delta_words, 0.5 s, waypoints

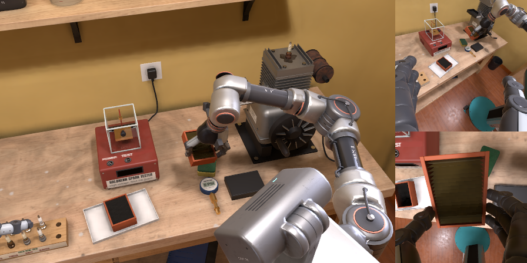R 9 903 899, -24 94 26, 92 14 35, 75, tips 0 -49 145, 23 44 146, 0 44 147, -23 44 147. L -392 648 476, 48 48 74, 87 -16 -46, 126, tips 0 76 145, 23 -74 147, 0 -74 147, -23 -74 147. Base. Camera 2012, -1 68 74, 100 1 0

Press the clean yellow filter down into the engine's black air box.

R right 17 up 26 away 28 tipaway 1 cw 1 tipright 1 close 15t500516499i500491499m500491500r500491500 L right 0
